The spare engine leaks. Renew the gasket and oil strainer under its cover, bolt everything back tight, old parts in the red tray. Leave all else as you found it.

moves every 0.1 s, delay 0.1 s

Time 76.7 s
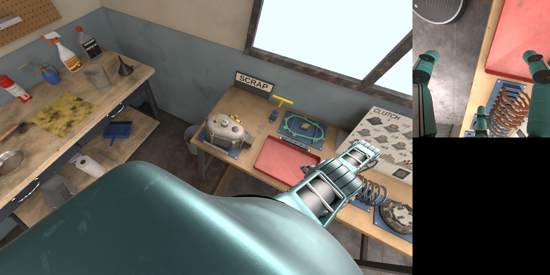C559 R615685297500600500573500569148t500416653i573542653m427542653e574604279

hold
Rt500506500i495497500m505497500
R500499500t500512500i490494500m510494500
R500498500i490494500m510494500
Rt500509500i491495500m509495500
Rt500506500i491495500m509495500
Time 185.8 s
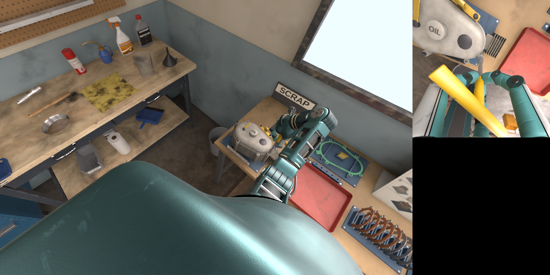C559 R582669344500600500569500428007t500486650i508505649m490506649e549626285

Rm531481471
Rm531481471
Rm531480471
Rm531480471
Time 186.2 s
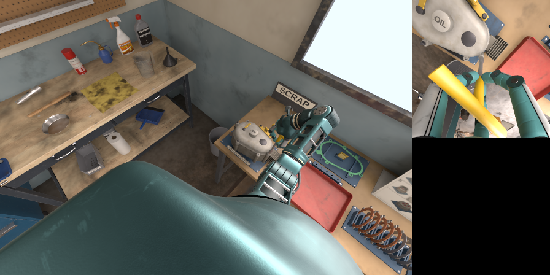C559 R582669344499600500576501435007t500486650i508505649m490506649e551624286

R500495500m531480471
R500487500i471483474m531480472
R501482500m531480472
R501484499500501500500m531480472
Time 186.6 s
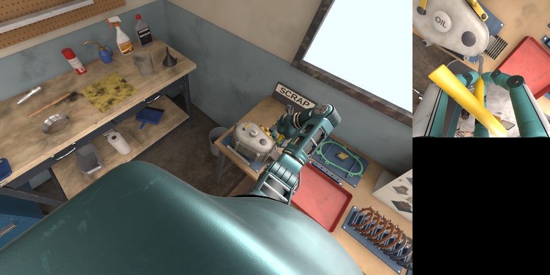C559 R582667344499600500576500435007t500486650i508505649m490506649e551624286

R503489499500505500500m531480472
R507495498500510500500m531480472
R512499497500516500500m531480472
R515500496500521500500m531480472
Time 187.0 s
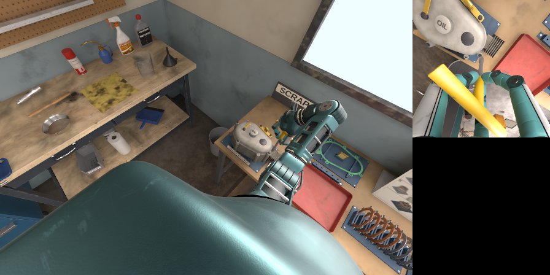C559 R583662344500600500571500429006t500486650i508505649m490506649e552623286

R517499496500525499500m530480472
R518499495500528499500m530480472
R519500494500529500500m530480472
R519499495500529500500i471482474m530480472
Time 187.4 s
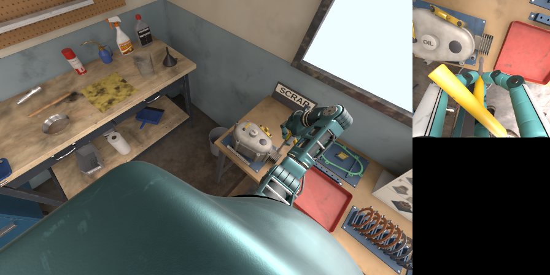C559 R590662342500600500543500410007t500486650i508505649m490506649e552625283

R519499496500529500500i472482474m530479472
R519499496500529499500i472482474m530479472
R518500495500529499500i472482474m530479472
R518499495500528499500i472482474m530479472
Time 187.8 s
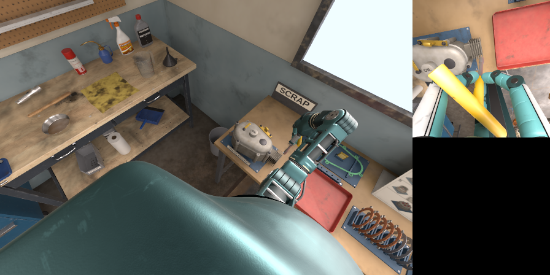C559 R598662340500600500502500400006t500486650i508505649m490506649e552626281

R519500495500528500500i472482474m530479472
R519501495500528500500i472482475m530479472
R516510496500524499500i472482475m530479472
R511523497500516499500i472482474m530479471
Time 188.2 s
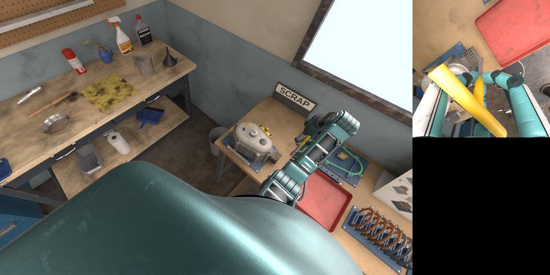C559 R606663338499600500461500408006t500486650i508505649m490506649e553626281

R505531498500508500500i472482474m530479471
R501527499t499528481i472482475m530479472
R500517500i472482475m530479472
Ri472482475m530479472
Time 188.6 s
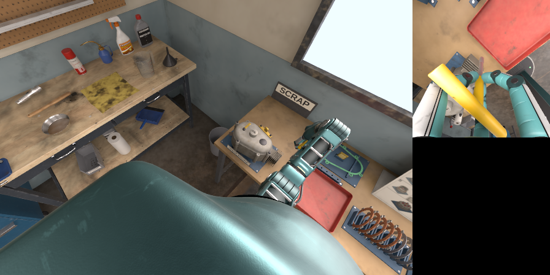C559 R609673337499600500448500415006t500486650i508505649m490506649e551628279

R499501500i472482474m530479471
Ri472482474m530479471
Ri472482475m530479472
Ri472482475m530478472 B503500500
Rt499528480i472482475m530478472 B512500500
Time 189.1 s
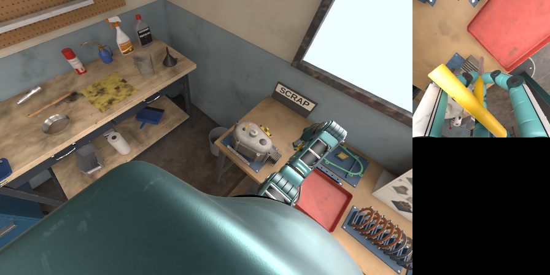C559 R609675337500600500448500415006t500486650i508505649m490506649e551629279

R501500500t499528480i472482475m530478472 B525500500
Rt499528480i472482475m530478472 B538500499
Rt499528480i472482475m530478471 B549500499
Rt499528480i472482475m530478471 B557500499
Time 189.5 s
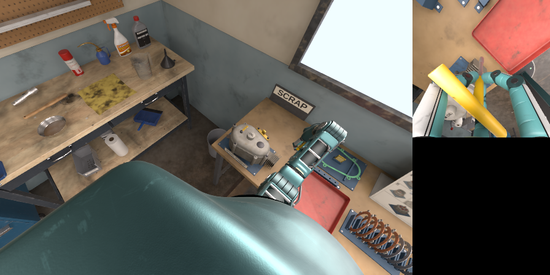C559 R610675338500600500448501415006t500486650i508505649m490506649e553629281

Rt499528480i472482475m530478471 B563500499
Rt499528480i472482475m530478471 B566500499
Rt499528480i473482476m530478472 B567500499
Rt499528480i473482476m530478472 B563500499
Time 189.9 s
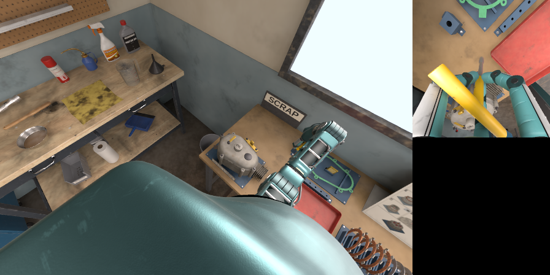C559 R609676337500600500448500415006t500486650i508505649m490506649e551628279

Rt499528480i473482476m530478472 B557500499
Rt499528480i473482476m530478472 B548500499
Rt499528480i473482476m530478472 B538500499
Rt499528480i473482476m530478472 B526500499
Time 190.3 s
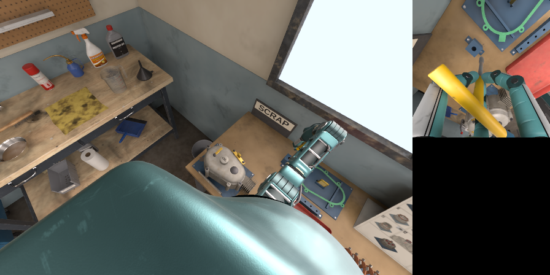C559 R609676337500600500448500415006t500486650i508505649m490506649e550628278

Rt499528480i473482476m530478472 B512500499
Rt499528480i473482476m529478472
Rt499528479i473483476m529478471
Rt499528479i473483476m529478471
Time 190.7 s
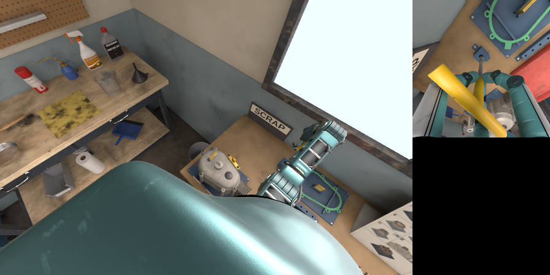C559 R609676337500600500448499415006t500486650i508505649m490506649e550628278

Rt499528479i473483476m529478471
Ri473483476m529478471
Rt499528480i473483477m529478472
Rt499528480i473483477m529478472
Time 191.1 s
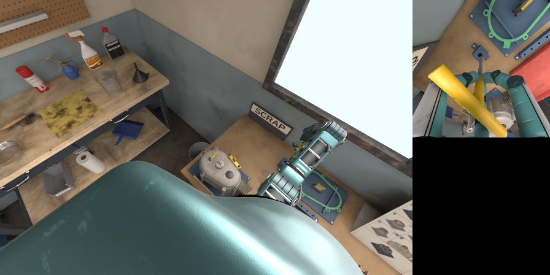C559 R609675337500600500448500415006t500486649i508505649m490506649e551629279

Rt499528480i473483477m529478472
Rt499528480i473483477m529478472
Rt499528480i473483477m529478472
R500501500t499529480i473483477m529478472
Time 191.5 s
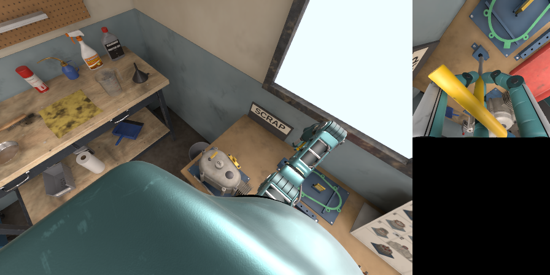C559 R609675337500600500448500415007t500486649i508505649m490506649e551629279

R500507500t499529480i474483477m529478472e500507500
R500515500t499529480i474483477m529478472e500515500
R500520500t499529480i474483477m529477472e500521500
R500518500i474483477m529477472e501521501
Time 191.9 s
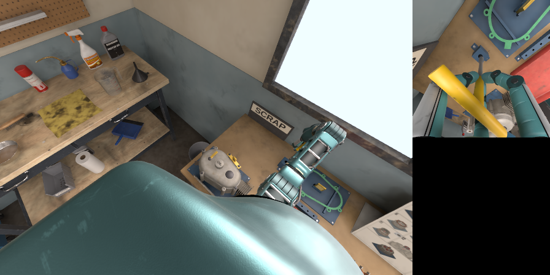C559 R609676337500600500448500415007t500486650i508505649m490506649e551629279

R500512500t499529479i474483477m529477471e500515500
Rt499529479i474483477m529477471
Rt499529479i474483477m529477471
Rt499529479i474483477m529477471
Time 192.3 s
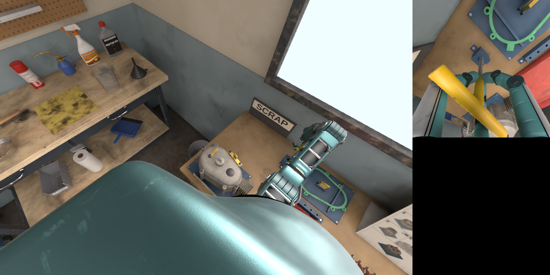C559 R609675337500600500448500415006t500486649i508505649m490506649e551629279

Rt499529479i474483477m529477471
Rt499529479i474483477m529477471
Rt499529479i474483477m529477471
Rt499529479i474483477m529477471
Rt499529479i474483477m529477471
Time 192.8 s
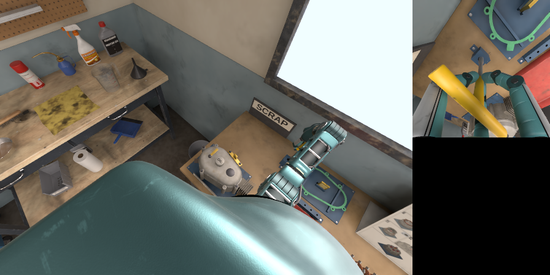C559 R609676337500600500448500415006t500486649i508505649m490506649e551629279

Rt499529479i474483477m529477471
Rt499529479i474483477m529477471
R499499500t499529479i474483478m529477471
R497499500502499500500t499529479i474483478m529477471
R495500500t499529479i474483478m529477471
R497504499t499529479i474483478m529477471
R499507500501500500500t499529479i474483478m529477471
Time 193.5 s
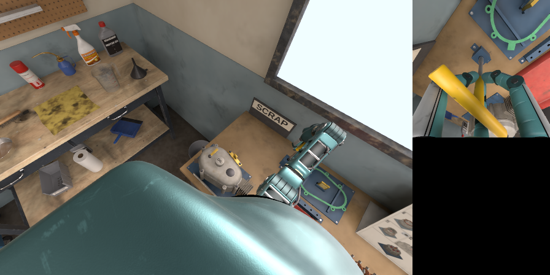C559 R608676337500600502449501414007t500486649i508505649m490506649e550630278

R500509500t499529479i474483478m529477471
R500507500t499529479i475483478m529477471
R500504500t499529479i475483478m529477471
Rt499529479i475483478m529477471
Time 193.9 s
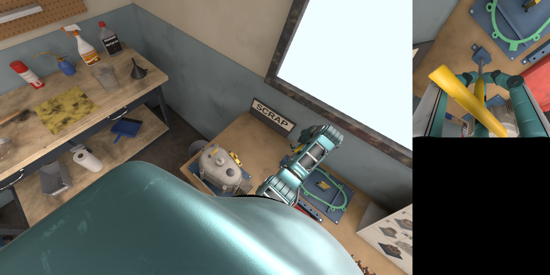C559 R608679337500600503449502414007t500486649i508505649m490506649e550630278

Rt499529479i475483478m529477471
Rt499529479i475483478m529477471
R500502500t499529479i475483478m529477471
R500511500t499529479i475483478m529477471
R500520499t499529479i475483478m529477471
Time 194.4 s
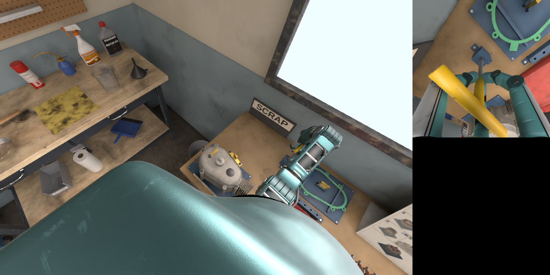C559 R608680337500600502449502414007t500486649i508505649m490506649e549630278

R499522499t499529479i475483478m529477471
R500518500t499520487i483488487m521485483
R500510500t500505498i495497498m505495497
Rt500499500i501500500m499500500
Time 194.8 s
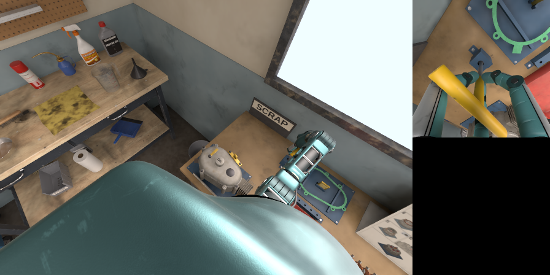C559 R608688337500600502449502414007t500486649i508505649m490506649e549631277

Rt500499500
Rt500499499i501501499m499501499
Rt500499499i502501499m499501499
Rt500492500i510506501m493504501
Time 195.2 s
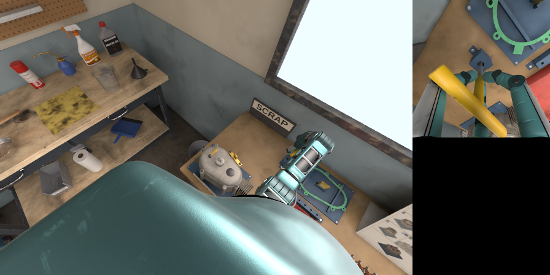C559 R608689337500600503449502414012t500483650i510506649m488507650e549631277

Rt500489502i512507503m489506503
Rm491505503
Rt500496502
Ri503502501m498501501
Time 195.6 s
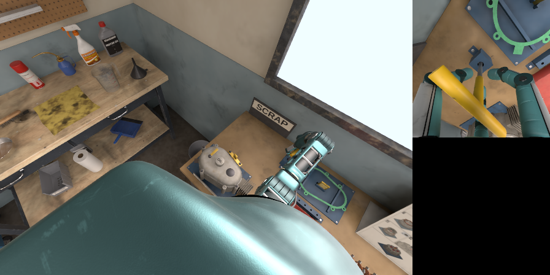C559 R608689337500600503449502414032t500474651i520512651m479512652e549631277

hold
Rm499501500
hold
hold
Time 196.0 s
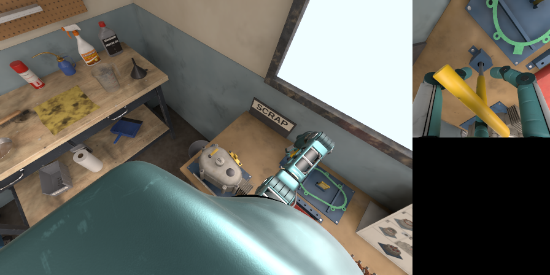C559 R608689337500600503449502414036t500473652i523513652m477513652e549631277

hold
hold
R498490504499500500500
R497478507498500500500
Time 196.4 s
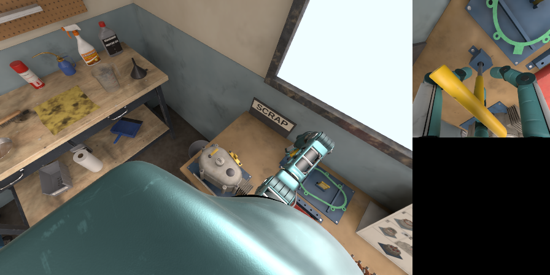C559 R608689337500600503449502414037t500473652i523513652m477514652e549631277

R498463507498500500500
R496456502498499500500t500497500i503502500m497502500
R484460498499495500500t500494500i506503500m495503500
R468472495500491500500
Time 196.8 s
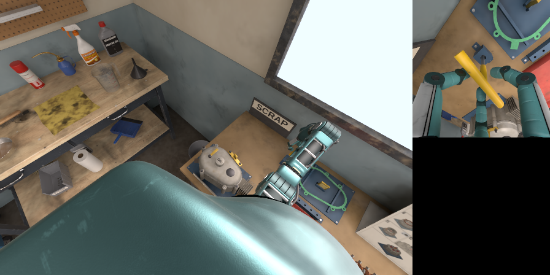C559 R607676339500600500449500414038t500473652i523514652m476514652e550629280

R454487493500487500500
R446498492499484501500
R443504492499483501500
R443506492500482501500
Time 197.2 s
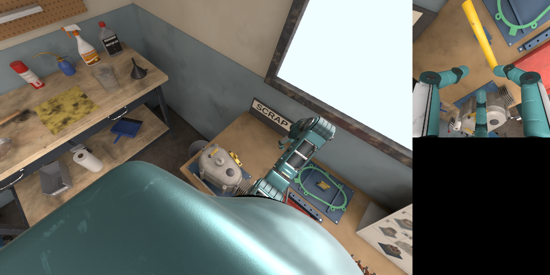C559 R590668337501600500464500407049t500467652i529517652m472516652e541636276

R443506492500482501500
R443505492499482501500
R442505492499483501500
R443505492500483501500
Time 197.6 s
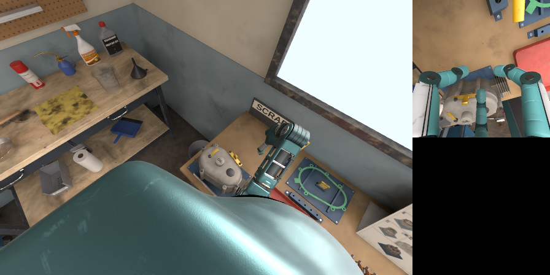C559 R566670334501600500489500401049t500467652i529517652m472516652e529643270

R443504492500483501500
R444504491500482501500
R445504491500483501500
R446505492500483501500
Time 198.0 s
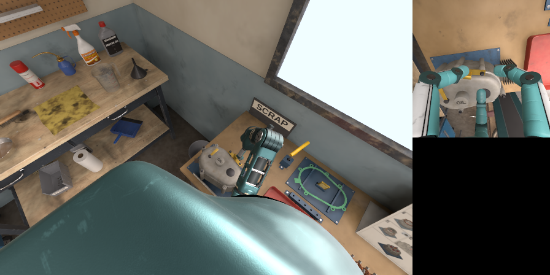C559 R543672331501600500514500401049t500467652i529517652m472516652e519647262

R451504493500485500500
R458503494500488500500
R469502496500491501500
R478502497499493501500
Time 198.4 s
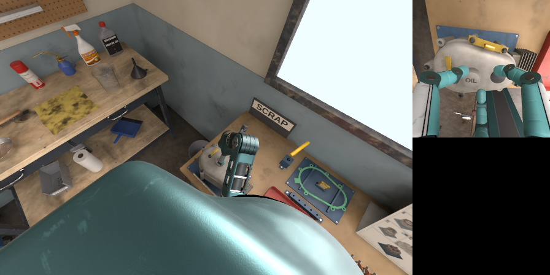C559 R522673328501600500535500406049t500467652i529517652m472516652e512649256

R489501498
hold
R500500500
hold
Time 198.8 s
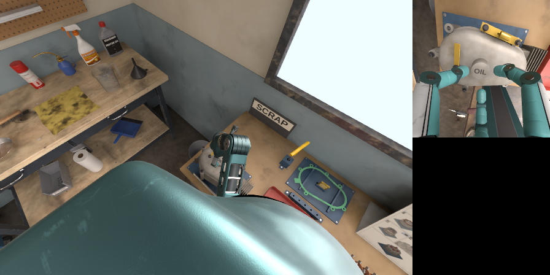C559 R516674327500600500541499409049t500467652i529517652m472516652e511649255

hold
hold
R501510501501500500500
R501521501
R500525500
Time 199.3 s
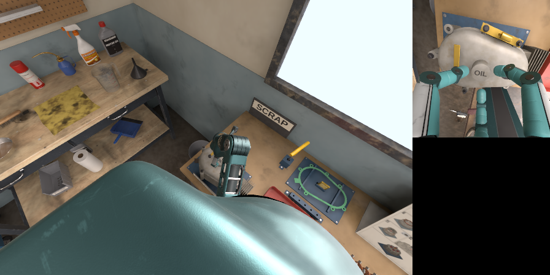C559 R516677327500600500541500409049t500467652i529517652m472516652e511649254

R500521500
R500513500
hold
hold
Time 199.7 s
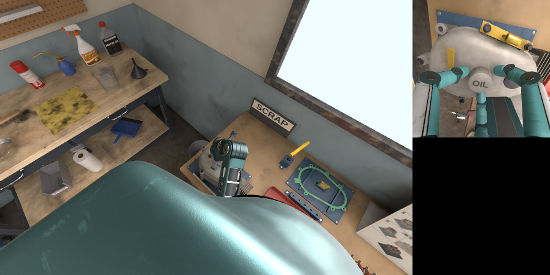C559 R516684327500600500541500409049t500467652i529517652m472516652e510650251

Rt500502500i498499500m502499500
R500500500500500501500t500508500i493496500m507496500
Rt500503500i498499500m502499500
Rt500509497i489493496m512493496
Rt500520491i475486487m526485486
